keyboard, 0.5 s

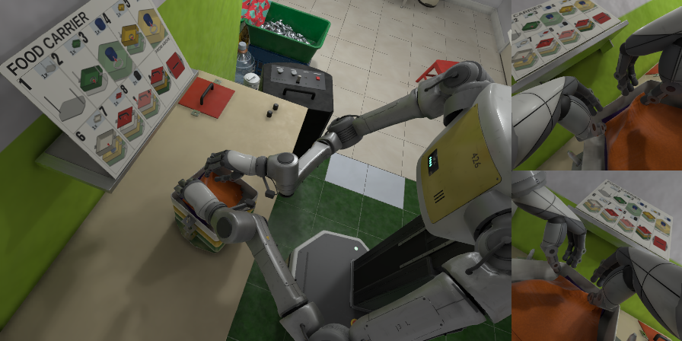R -23 815 501, -62 78 2, -76 -61 20, 21, tips 15 32 134, 25 69 136, 7 69 136, -11 70 132. L -80 815 430, -30 88 37, 67 47 -58, 23, tips 15 -31 134, 25 -70 135, 7 -70 135, -11 -71 132. Base. Camera 1817, 11 83 54, 99 -14 0

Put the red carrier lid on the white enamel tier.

R> d35 r36 w75 i1 l7 z18 thumb -1 -9 -1 index 0 9 0 middle 0 9 0 ring 0 8 0 L> d45 r42 w16 k4 q13 l6 z7 thumb -1 2 0 index 0 -2 0 middle 0 -3 0 ring 0 -3 0
